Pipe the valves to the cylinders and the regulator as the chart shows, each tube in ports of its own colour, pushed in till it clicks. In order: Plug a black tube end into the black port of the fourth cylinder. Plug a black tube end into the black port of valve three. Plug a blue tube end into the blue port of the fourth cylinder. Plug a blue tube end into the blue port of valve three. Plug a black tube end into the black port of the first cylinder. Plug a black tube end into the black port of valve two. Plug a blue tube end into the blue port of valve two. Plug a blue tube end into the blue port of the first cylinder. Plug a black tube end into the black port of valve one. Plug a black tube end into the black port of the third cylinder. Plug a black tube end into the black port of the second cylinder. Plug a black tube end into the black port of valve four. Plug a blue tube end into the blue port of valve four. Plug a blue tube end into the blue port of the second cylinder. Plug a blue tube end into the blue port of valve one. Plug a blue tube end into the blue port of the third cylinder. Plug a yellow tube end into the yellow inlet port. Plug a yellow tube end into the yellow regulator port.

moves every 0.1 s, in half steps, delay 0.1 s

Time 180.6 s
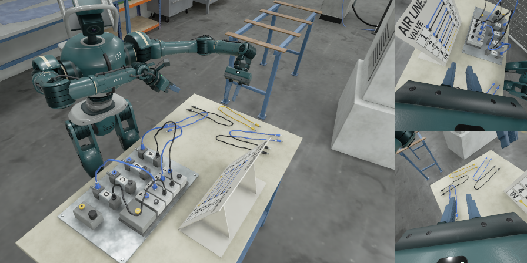C541 R490676522563563546559500419024e400636447 L547676511471575440410500544024e520659600

hold
R497500498500500500504 L510512503508508496504
R494500495 L521526506517518491500
R490500490 L537544509527530483500
R487500487 L550556512534540473500
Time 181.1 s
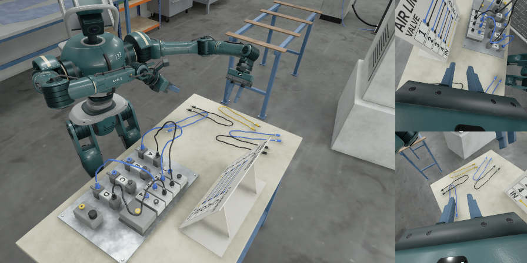C541 R489676521563563546559500419028e399636446 L552682512469583453416500555028e521658592

R484500488 L557566515540548466500
R483502486 L562574516541552458500
R482500483 L563576517537554453500
R481500485 L565576518533554452500
R483500486 L565574518527552450500e499508494
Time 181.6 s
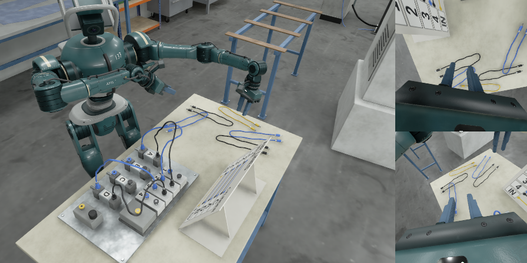C541 R484676517563563546559500419028e394637443 L568701516493600495451500587028e521657573

R483502486500498500500 L562570516521550448500
R483500486 L560572517515552446500
R481500485 L562576516512552443500
R481500485 L563578517506554441500
R481500485e476498491 L563576517499554443500
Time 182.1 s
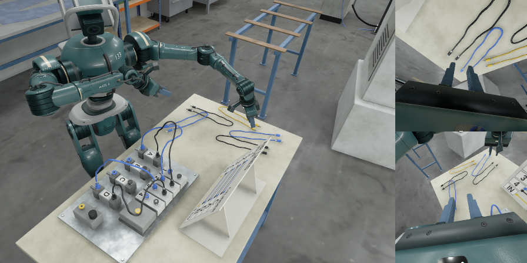C541 R480676513563563547560500420028e388639439 L585720520543590502497500600028e522663583

R481500485 L563578517494554444500
R483500486 L558576513488550447500
R489500488 L545574508488540460500
R492500491 L534570502490526474500
L523556500493514487500
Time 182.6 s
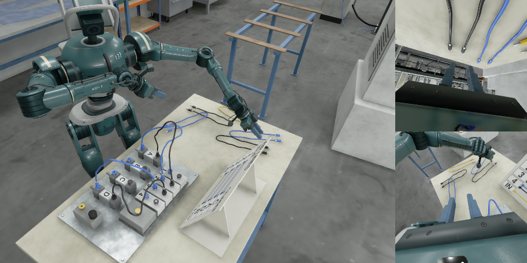C541 R476676510562563547560500420028e383639437 L599740523571566474535499594028e520674594

L512538497
L505520497
hold
hold
hold
hold
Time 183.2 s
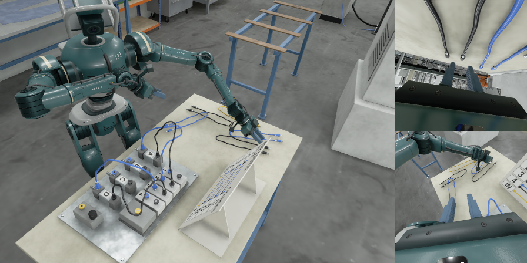C541 R475676510562563547560500420028e383639437 L600745523571564471537500593028e520677592

L510504497500498500500
L522510495500496500500e502502468
L530520491500494500500
L533524491500494500500
L522530495
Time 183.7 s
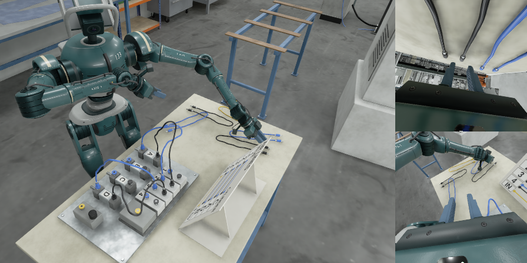C541 R475676510562563547560500420028e383639437 L606749521572564474534500594028e520679584

L511526496500498500500
L503522500
L500514500
hold
L500502500
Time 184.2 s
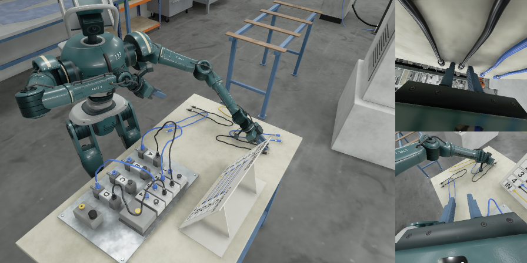C541 R475676510562563547560500420028e383639437 L607753521572564475533500594028e519683580

hold
L500502500500500500472
hold
hold
hold
hold
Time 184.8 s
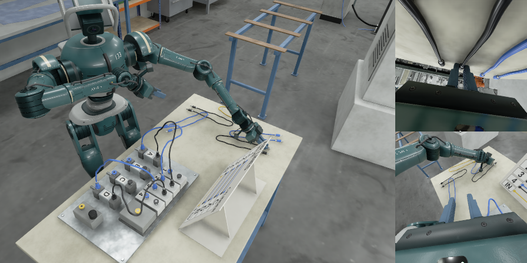C541 R475676510562563547560500420028e383639437 L607753521572564474533500594011e519683580

hold
R500500500500500500507 L502488501
L500472500
R498500499 L491446498500502500500
R497502498500502500500 L477428494502506501500
R495504493499502502500 L459414490502512501500
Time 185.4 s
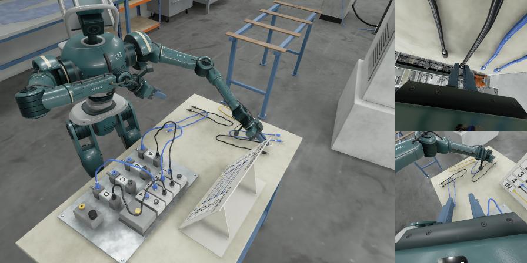C541 R475676510563563546559500420035e383639437 L605743520572564474535500594011e521676586

R493504492498502503500 L444408486499516502500
R493504492498502503500 L437402486499518502500
R493506492498502503500 L433402485500518500500
R492506491 L434406483502518501500
R492506491499502502500 L436410484502518501500
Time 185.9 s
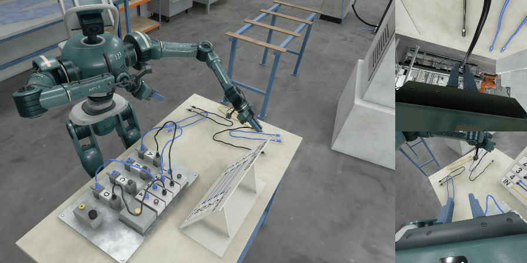C541 R473678507562565544558500419035e381639436 L589718516567565463549500587011e520665603

R492506491498504503500 L436408484500518503500
R495504491 L434404483499518502500
R495504491498502503500 L434402483500518500500e490472525
R493506489498502503500 L433404485502518501500e491470521
R492506491499504502500 L438408484500518503500
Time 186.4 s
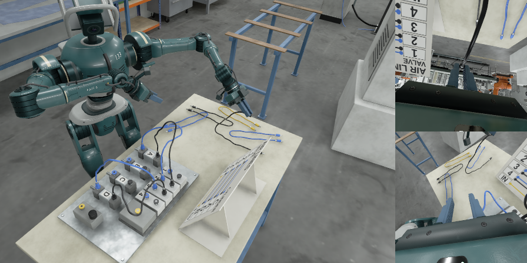C541 R472679505561567541556500417035e379639436 L571692513560565453562500578011e517658611

R492506491499504502500 L449414487499516502500
R492508488499504502500 L458418489500512500500
R490510487500506500500 L468422492502508501500
R489510488500506500500 L473422492502508501500
R489510488500506500500e486494499 L478424493500506500500
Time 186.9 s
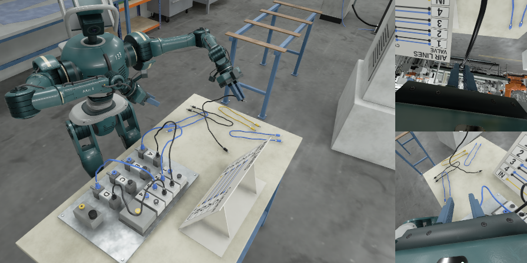C541 R469681502563568538552500415035e375639435 L560670510554566447570500571011e516653611

R490510487500506500500 L481428495500506500500
R492510488500508500500 L481430495500506500500
R489510488500508500500 L481428495500504500500
R490510487500506500500 L479426494500504500500
R490512487500506500500 L478426493500506500500e498468483
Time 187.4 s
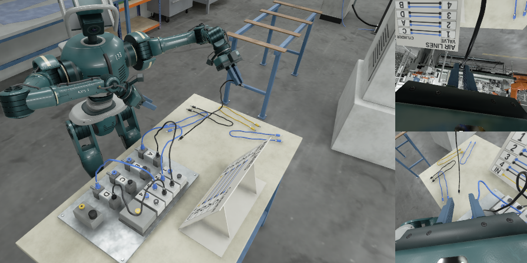C541 R466684499565568534547500411035e371638434 L554651509551565444574500568011e517647607

R489512488500506500500 L479426494500506500500
R489510488500506500500 L480428497500506500500
R490510490500506500500 L483436496
R492508491500506500500 L487452497500504500500
R496504492 L491466498
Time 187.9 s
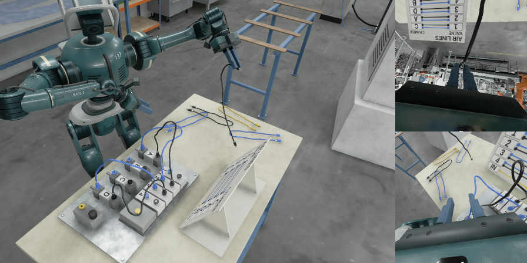C541 R464687496567568530541500409035e368640434 L549633508548565442577500564011e516639602

L496484499
hold
hold
L500500500
hold
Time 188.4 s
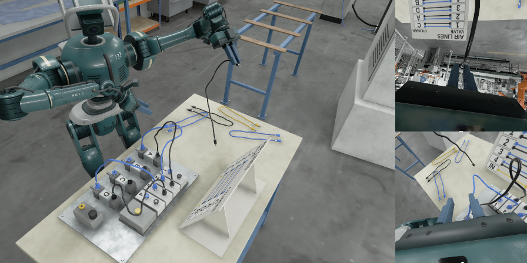C541 R463687495567568530541500409035e367640433 L549631508548565441577500563011e516638601

B500500507
B502501519
B503501533
B504501546
B505502557
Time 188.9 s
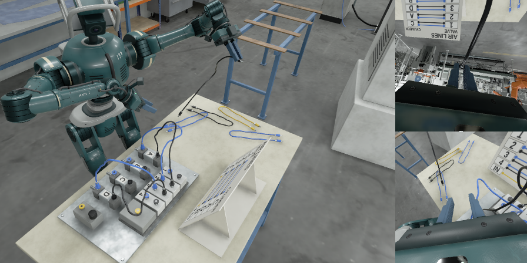C541 R470687501564568536549500413035e379640431 L553631521553565446571500570011e512638611

B506503565
B506503571
B506502574
B506502575
B506503573
